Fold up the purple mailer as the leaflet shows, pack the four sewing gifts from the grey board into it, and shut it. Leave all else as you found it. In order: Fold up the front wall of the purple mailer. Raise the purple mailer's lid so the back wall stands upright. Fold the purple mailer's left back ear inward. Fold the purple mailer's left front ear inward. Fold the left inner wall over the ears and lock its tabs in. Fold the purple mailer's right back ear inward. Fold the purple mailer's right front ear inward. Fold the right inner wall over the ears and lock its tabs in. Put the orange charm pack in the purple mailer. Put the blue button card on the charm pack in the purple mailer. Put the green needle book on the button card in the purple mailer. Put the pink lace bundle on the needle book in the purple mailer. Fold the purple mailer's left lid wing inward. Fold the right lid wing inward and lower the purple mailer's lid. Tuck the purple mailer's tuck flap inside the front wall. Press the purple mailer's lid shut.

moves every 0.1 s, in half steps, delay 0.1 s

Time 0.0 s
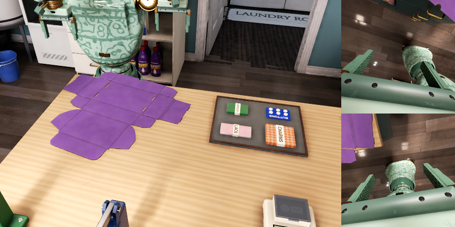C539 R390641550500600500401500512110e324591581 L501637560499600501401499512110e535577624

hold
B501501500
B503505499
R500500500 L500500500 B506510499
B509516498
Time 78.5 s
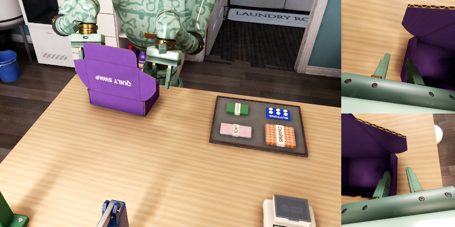C539 R426650500502586449401508510036e384638576 L491652480488594467405499532037e527645547

L505502497500498500500e583486453
L500500500e588476449
Le588464447
Le584454446
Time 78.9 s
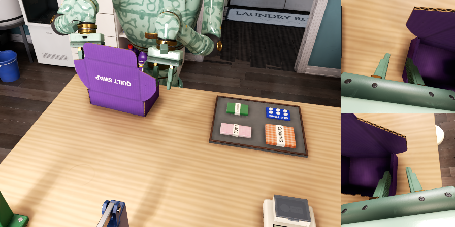C539 R426650500502586449401508509036e384638576 L492652480489594467405500531037e545640536

Le577446447
Le569438451
R500500503498498499505 L503498500502500501507e560432454
R484490518492478493500 L539494497508498499500e567432465
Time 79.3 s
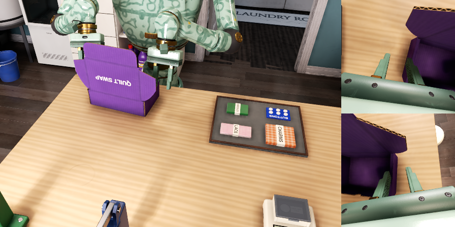C539 R426650500502586449401508509037e384638577 L492652480489594467405500531037e560627525

R462476538484452488505 L582490494518496497512e574446485
R454470545478436486500 L600492488520496496500e571464503
R457468537475432486503e433462603 L602500480514496496509e564480515
R463472513476434485500e461470567 L601508471510496498500e557486523
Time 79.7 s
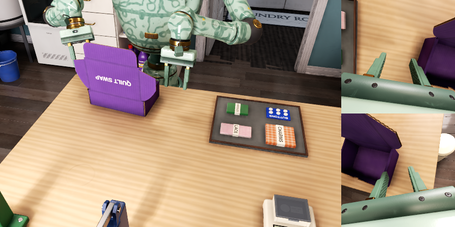C539 R418645507529577444405515471049e367631598 L509651478493597477404500528063e575618525

R468476491476434485504e481480526 L604512468510496498509e551486523
R468478483476436485500e491490492 L603510470510498498500e546486521
R466478481475436486503e499494467 L600510470510498498510e538486517
R466478484475434486500e503492447 L600510470508496497500e531486516
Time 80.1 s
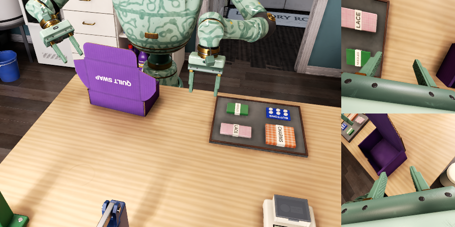C539 R410640506564562454433515428056e364628597 L532653471494599485404498526082e586615529

R468478488476436485500 L601508471508496497509e526486512
R480486493484458488500 L601510471508498497500e519488509
R493494496493484496500 L601510471510498495509
L602508474508498497500
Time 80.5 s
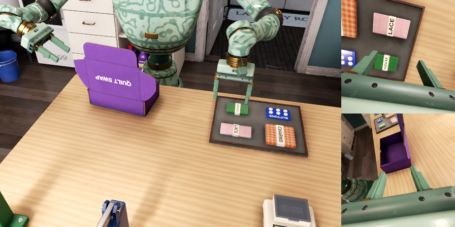C539 R404636503583550474466507406056e365626588 L554656464497600492403499524100e590612531

L600508473508496497510
L600508470508496497500
L597508470507498495500
L564506481504498495500
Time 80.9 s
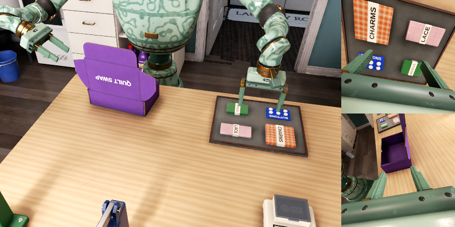C539 R405636503583550474466507406056e365626588 L577658457498600499402499522110e590609529

L524502494
hold
hold
hold
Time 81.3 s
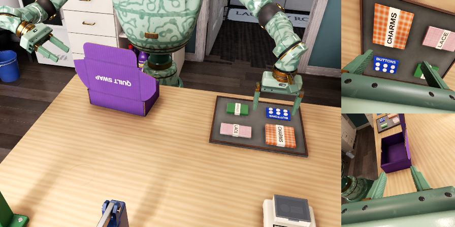C539 R404636503583550474466507406056e365626588 L583658456500600500402500521110e589608528

hold
hold
R500500503 L500498503
hold
hold
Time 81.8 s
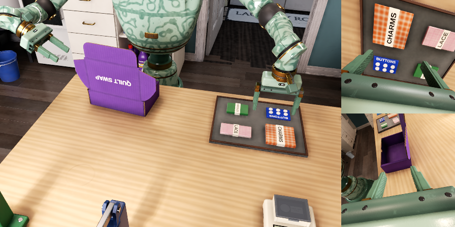C539 R405636503583550474466507406056e365626588 L583658456500600500402500521110e589608528

R499498502
B503502500
B508505500
B514508500
B519510500
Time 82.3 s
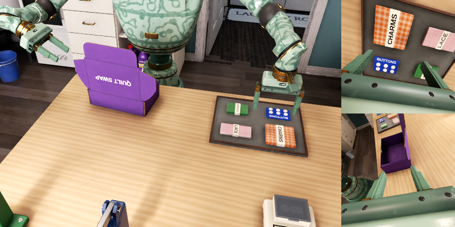C539 R405635501583550474466507406056e366626584 L584658454500600500402500521110e591608525

B521512500
B520512500
B516510500
B511506500
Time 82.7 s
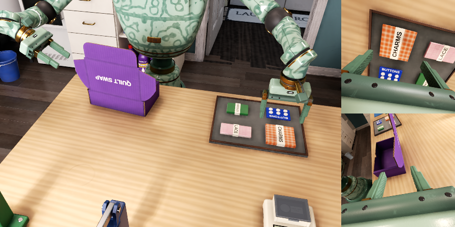C539 R409636491583550474466507406056e369626575 L587658444500600500402500521110e594608515

hold
hold
hold
hold
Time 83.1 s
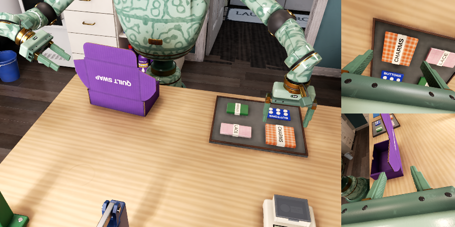C539 R409636489583550474466507406056e370626574 L587658442500600500402500521110e594608514

hold
hold
hold
R532502491500500500497 L500534503500496500500
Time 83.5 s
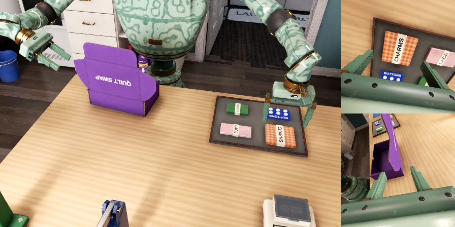C539 R409636489583550474466507406056e370626574 L588658442500600500402500521110e594608514

R565506477 L500568500500494500500
R577508472 L501564498
R574508472500500500497 L500538500
R572508475 L499526504
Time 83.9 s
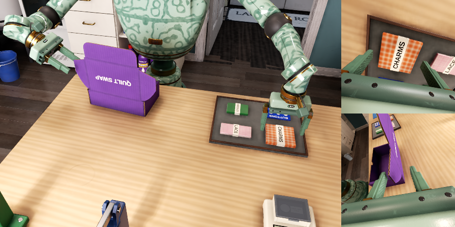C539 R423637484583550474466507406050e376630567 L588670442500600500402500519110e591612514

R566506478 L500522503
R543504487 L500514500
hold
R500500500
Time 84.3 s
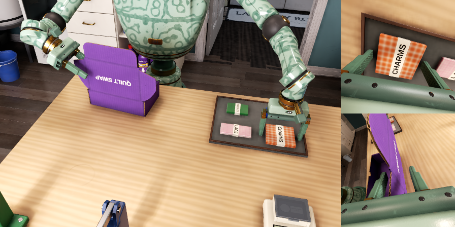C539 R434639480583550474466507406050e381632563 L587673442500600500402500519110e591613514

hold
hold
hold
L500498500
R500498500500500500460 L500494500501500498476
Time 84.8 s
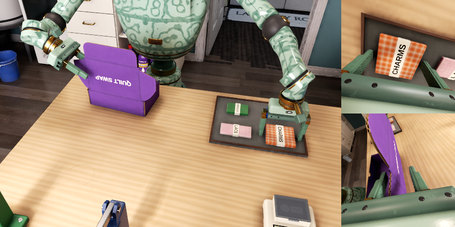C539 R434639480583550474466507406050e381632563 L587673442500600500402500519110e591613514

R500498500500500500460
R499500502500500500468
hold
hold
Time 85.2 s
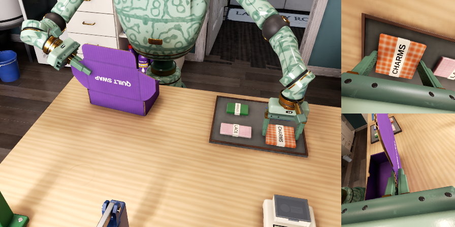C539 R434639480583550474466507406003e380632564 L587673442500600501402500519089e590613514

L500498500498500499496
hold
L502498501
hold
hold
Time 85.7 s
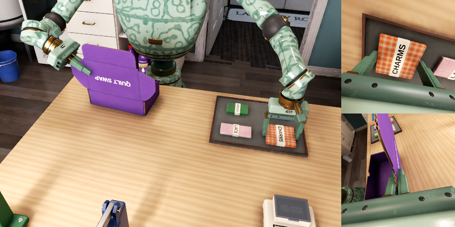C539 R434639480583550474466507406002e380632564 L588673442501600500402501519089e591613514

hold
L496474502
L488448505
L462440520502502501500
L433444532500506503500
